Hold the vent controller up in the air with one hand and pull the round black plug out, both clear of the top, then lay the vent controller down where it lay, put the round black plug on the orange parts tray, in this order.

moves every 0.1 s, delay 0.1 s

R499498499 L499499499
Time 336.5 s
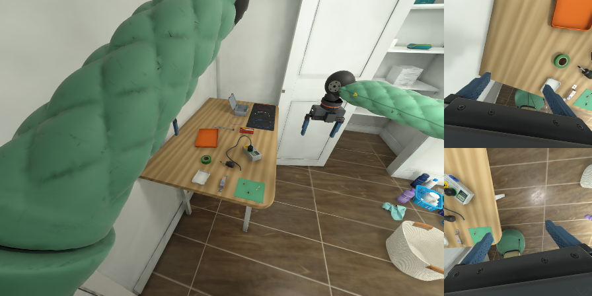C539 R608599396500600500599500486110e679558292 L430614422500600500599500486110e500489341

R496501501501499500500 L501498501500501499500
R491506503504498500500 L505498504501503498500
R484512507506496501500 L510497509502506497500
R479518511509494501500 L515495513502508495500
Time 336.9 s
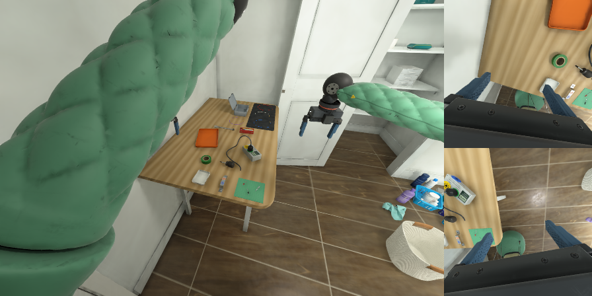C539 R604602398499600505599501489110e678560293 L433613424502600501598498481110e499488341

R473524514511492501500 L520494517502511494500
R469528516513491502485 L524493521503513493500
R466531518515490502500 L527492523504513492500e485501508
R466531518515490502500 L526491523504513492500e483501509
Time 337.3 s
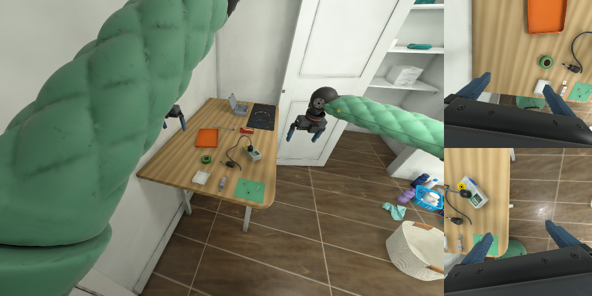C539 R594613404496598519600504501104e677565295 L442611432511599503594491466110e496487342

R464531518515490502500 L527492522504514492500e484505511
R465530517515490502500 L526493521503514492500e489511512
R466530517515490502500 L526492521503513492500e494517513
R466530518515490502500 L527492522504513492500e497520514
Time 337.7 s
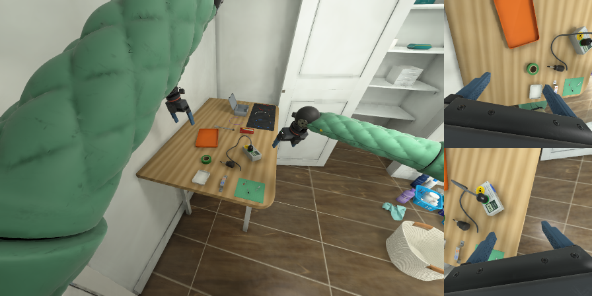C539 R579627412489591539598505517095e673574298 L454608442523597504583483447110e490485343

R466530517515490502500 L527492522504514492500e496521515
R465530517515490503500 L526492521504514492500e495522516
R468527516514490502500 L523493519503512493500e494523516
R472524513513491502500 L520493517503511494500e494522515
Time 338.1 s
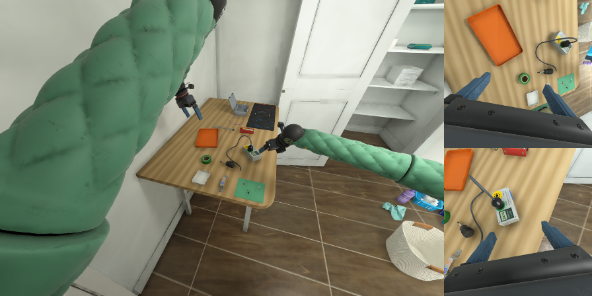C539 R563642421477580556594503534095e667587303 L467605453535593503567477429110e489491347

R477518510510494502500 L516494513502508495500e494521514
R483514507508496501500 L512495509502506496500e494519513
R490507504505497500500 L506496504502504497500e495516511
Le496514510
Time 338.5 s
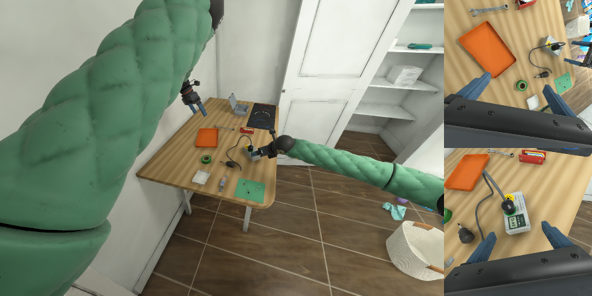C539 R556648424472573563591500541095e664593304 L472604457541591502558476423110e489493349

L500498499
hold
hold
hold
R498498499 L498499499
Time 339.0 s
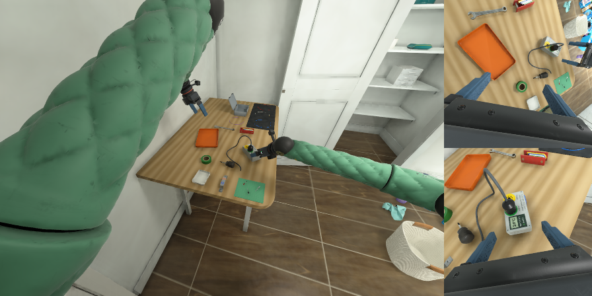C539 R556649424471572563591500541095e664594304 L473604458541591502558476422110e489494349

R498497499 L497498498
R498497498 L497498498
hold
hold
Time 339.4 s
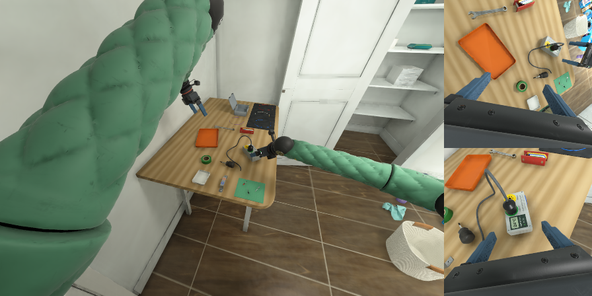C539 R556648424471572563591500541095e664593304 L472604457541591502558475422110e489494349

hold
R497502503
R495507507
R494512511
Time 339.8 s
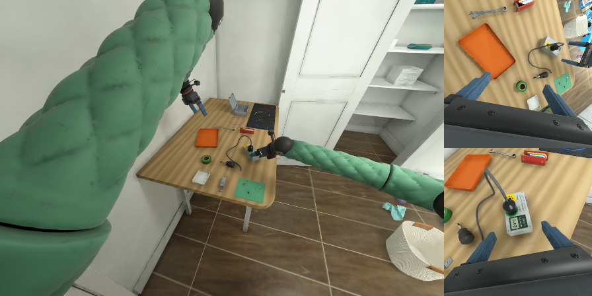C539 R555649425471572563591500541095e663594304 L472604458541591502558476422110e488494349

R493516515
R491517516
R492516514
R493513512
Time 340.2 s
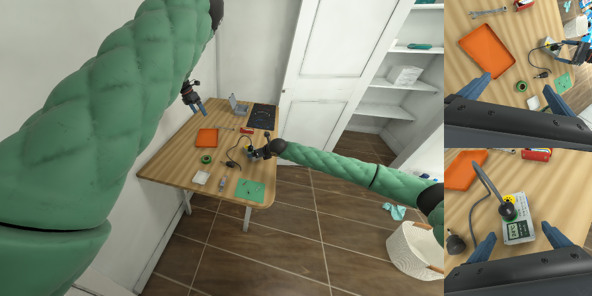C539 R553657432471572563591500541095e658597308 L472604457541591502558475422110e489494349

R495511510
R495507506
R496504504
R498501502
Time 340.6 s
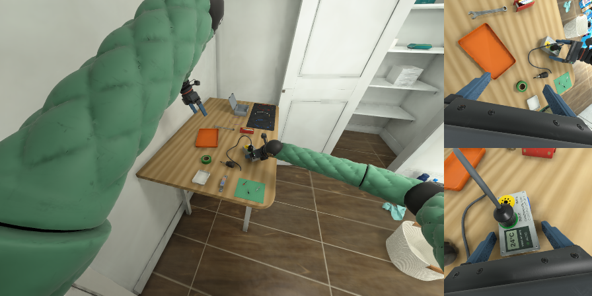C539 R551662436471572563591500541095e654600311 L472604457541591502558476422110e489493349

hold
hold
R499498499500500500460
R499498499500500500460
R499498499500500500460
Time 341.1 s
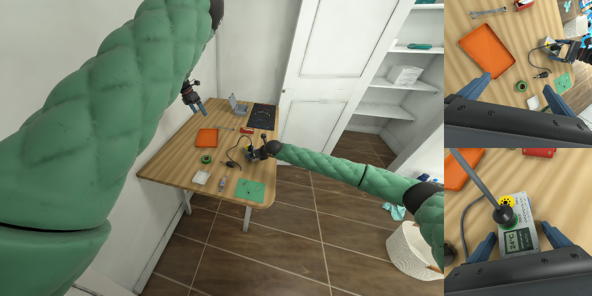C539 R551662436471572563591500541089e653600312 L472604457541591502558475422110e489493349

R499498499500500500460
R499498499500500500490
R499498499500500500490
R499498498500500500490
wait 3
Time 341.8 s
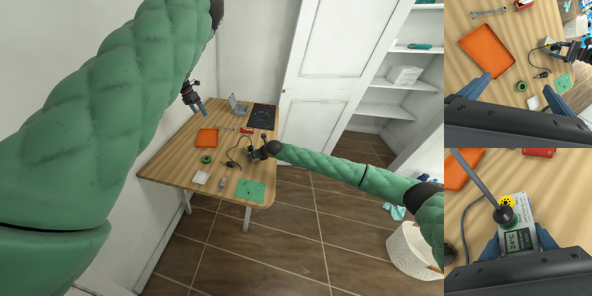C539 R551662436471572563591500541065e654600312 L472604457541591502558475422110e489493349

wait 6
R498493498 L503497502500502499460
R498488499 L508496506501504498460
R496482503500501501500 L513495510502507496460e493523515
R492478506499502502500 L517494514502509494460e496531517
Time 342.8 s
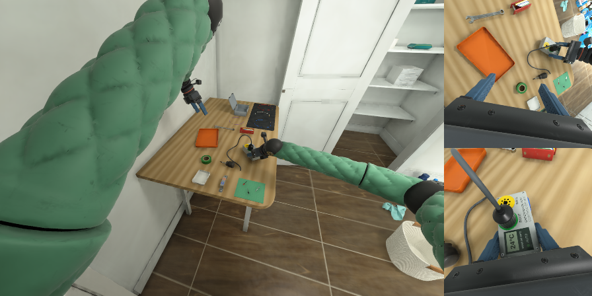C539 R550659436471572563591500541065e654599312 L475603459543590501554475419080e488494350

R485473513497504504500 L522493518503512493475e499539519
R480471520495506506500 L526492521503514493500e500546521
R475473524494507507500 L526492521503514492500e498549520
R472473527494508508500 L526492520504513492500e494550522
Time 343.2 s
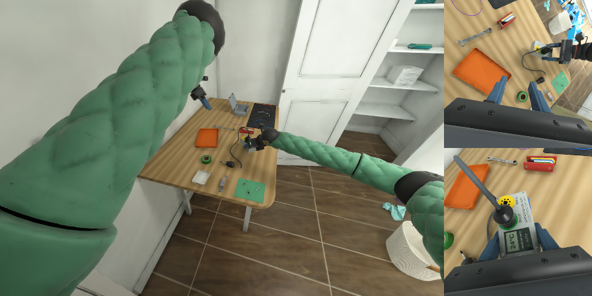C539 R543648445470574560594511533065e646595320 L487600469552585494533474409045e490508355

R469471530494509509500 L527492520504514491500e488553522
R470472530493509509500 L527492519504514492500e482556524
R469471530493509509500 L526497515503512493500e479555522
R470472529493509508500 L525503510503509494500e480552520
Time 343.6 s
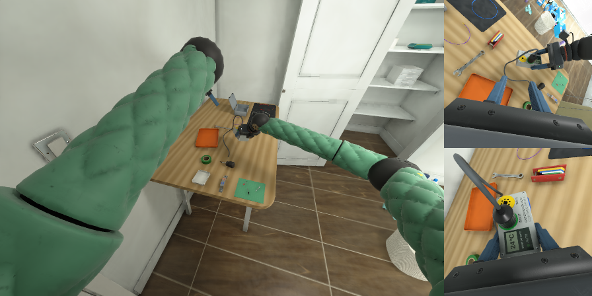C539 R530637458468577556595526518065e632592332 L499598478559580487511476404045e488524361

R472474527494508508500 L524510505502506495500
R477477523495507507500 L523515500501504497500
R482482517496505506500 L520517496
R486486511498504504500 L517516494
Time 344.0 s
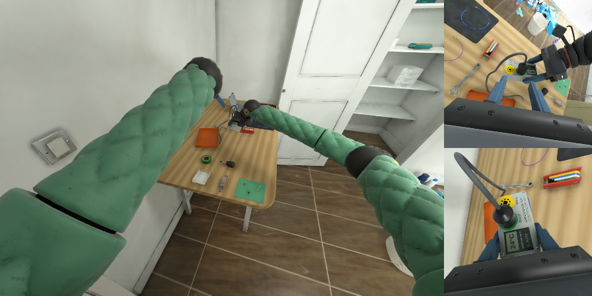C539 R521629468466578552593536507065e621588338 L508603479562577484503477403045e489531362

R494492504 L512513494
R498495500 L508509496
R500497499500500500500
L500500498
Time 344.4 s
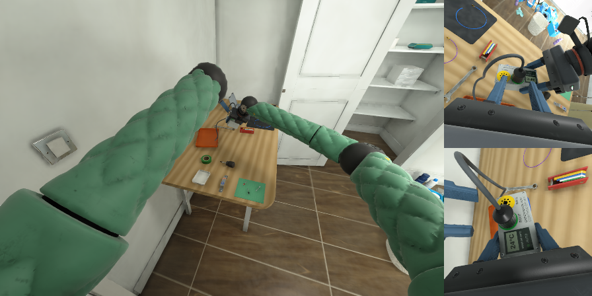C539 R518627470466578552592538504065e616587341 L513609478562577484504477403045e492534362

R499498499
hold
hold
hold
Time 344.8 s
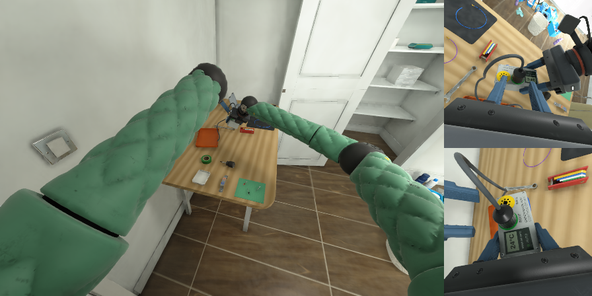C539 R519627470466578552592538503065e616587341 L513609478562577484504477403045e492534361

hold
hold
hold
hold
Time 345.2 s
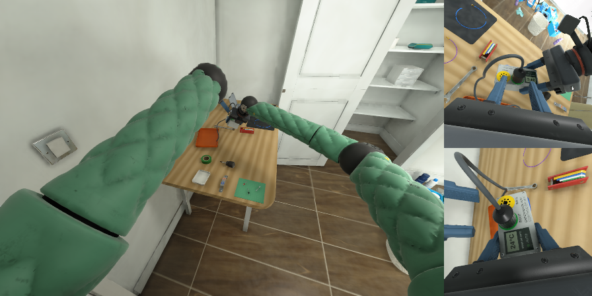C539 R519627470466578552592538504065e616587341 L513609478562577484504477403045e492534361

hold
hold
hold
hold
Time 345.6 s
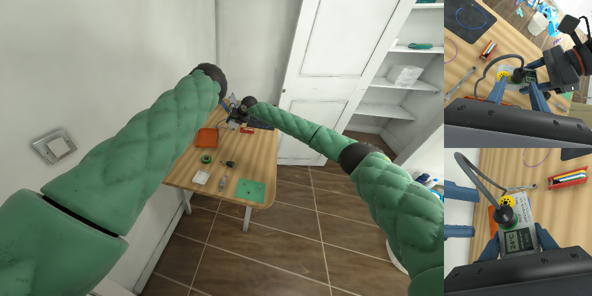C539 R519627470466578552592538504065e616587341 L513609478562577484504477403045e492534361

hold
L500499497
L502502496
L506506496
L510510495
L511512494500500499500
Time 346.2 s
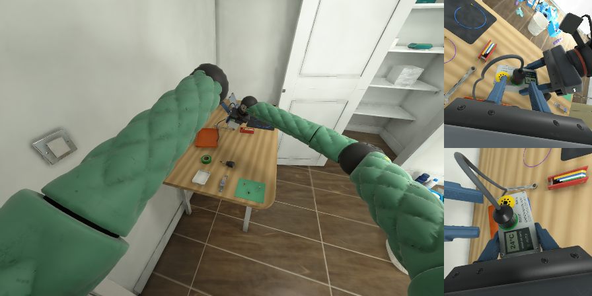C539 R519627470466578552592538504065e616587341 L514611478562577484504477403045e493535361

L511513494
L509512495
L508508495
L505504496
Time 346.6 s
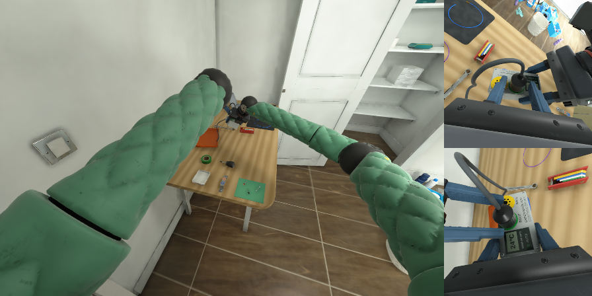C539 R518627470466578552592538504065e616587341 L520617476562577484504477403045e496538360

L502501497
hold
L499498498500500500460
L499498499500500500460
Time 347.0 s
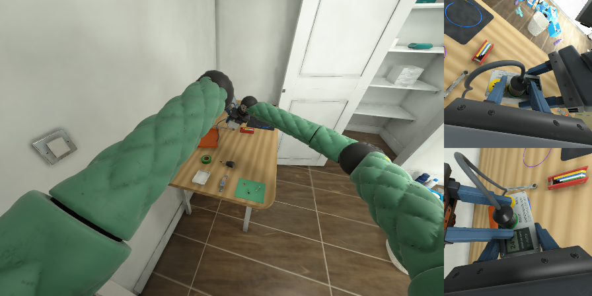C539 R518627470466578552592538504065e616587341 L521619476562577484504477403045e497539360

L499498498500500500463
L499498498
hold
hold
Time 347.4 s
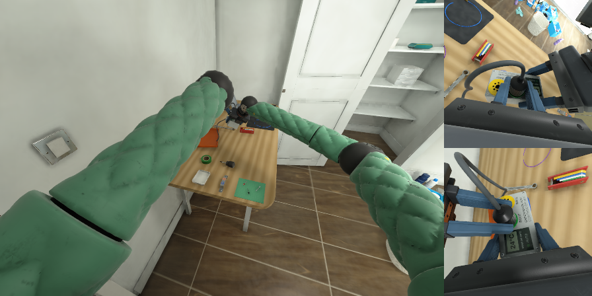C539 R519627470466578552592538503065e616587341 L521619476562577484504477403031e496539360

L499497498
L500495499
L501493499
L502492499
L502491500501500499500
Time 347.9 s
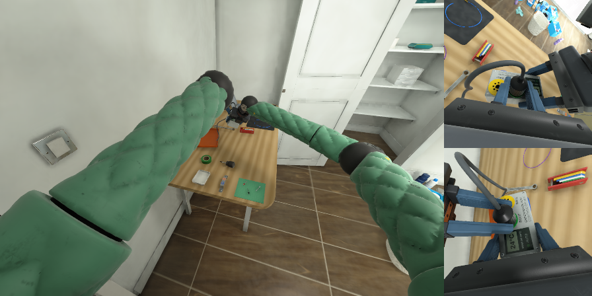C539 R519626470465578552592539503065e616587341 L521618476562577484504477403031e496539360

L503489500
L503488500501500499500
L503487501
L504486501
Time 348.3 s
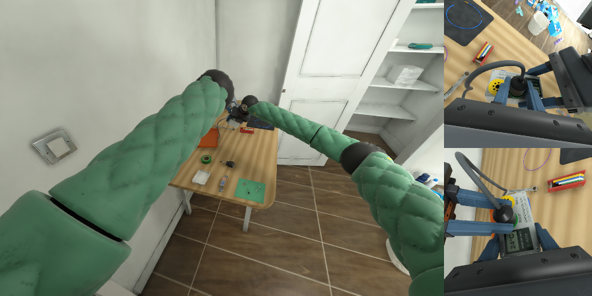C539 R519625471466577554592539503065e617587341 L522616476561577484503478403031e497538360

L504486501
L503486501
L502489500502500499500
L499496498
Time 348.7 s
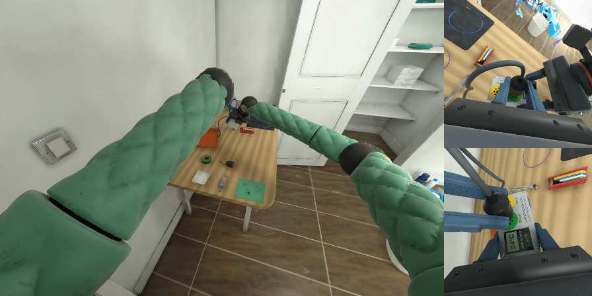C539 R518627470465578552592538504065e616587341 L523613477562577485503478402031e496537360

hold
hold
hold
hold
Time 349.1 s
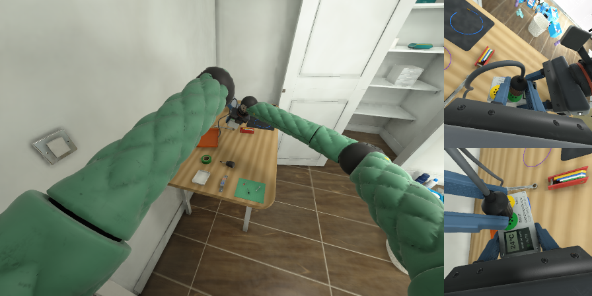C539 R518627470465578552592538504065e616587341 L523612477562577485503479402031e497536360

hold
hold
hold
hold
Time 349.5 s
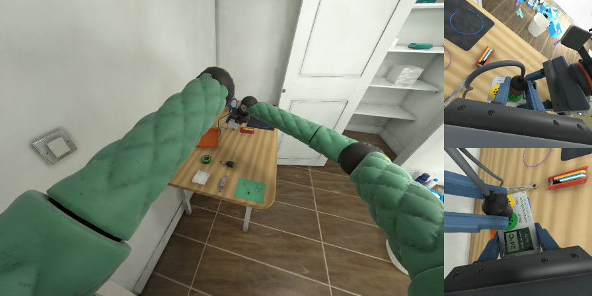C539 R518627470465578552592538504065e616587341 L523612477562577485503479402031e497536360

hold
R501499497 L496493498
R504501494501499499500 L491489499
R510506487503497497500 L486488500500501501500
R516511480505495495500 L483491501501502503500
R522517473506492493500 L480496501502504505500
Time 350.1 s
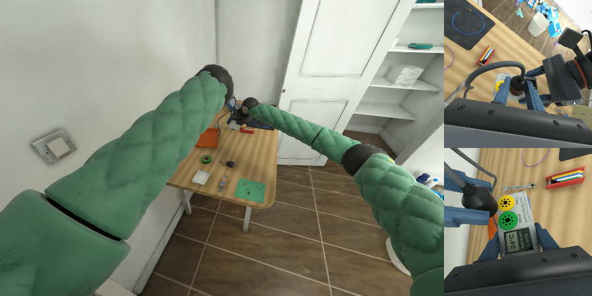C539 R522629466466578553593535507065e623589337 L519609478561578485503479402031e495535360

R527521469508491491500 L478502501503506508500
R529523467508491491500 L476512501504508511500
R530524466508491491500 L475520500505509513500
R529524466508490491500 L475524500506509513500
